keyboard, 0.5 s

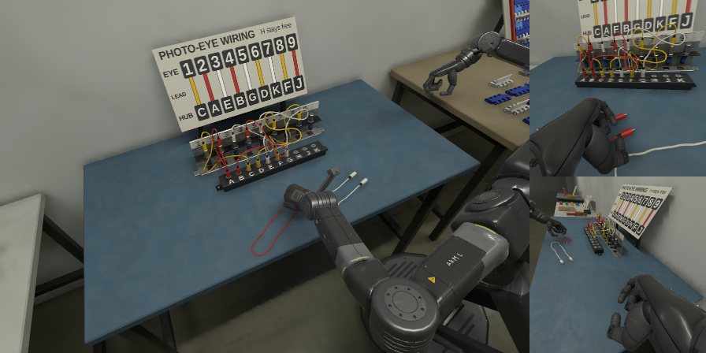R 616 621 939, -14 88 -45, -95 0 31, 9, tips 17 30 106, 18 64 107, 6 44 74, -10 40 66, -21 39 60. L 87 739 563, 29 88 37, 79 0 -61, 12, tips 17 -28 106, 18 -67 108, 7 -44 74, -10 -40 66, -21 -39 60. Base. Camera 785, -4 74 67, 100 6 0

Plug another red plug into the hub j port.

L> f11 q2 x1
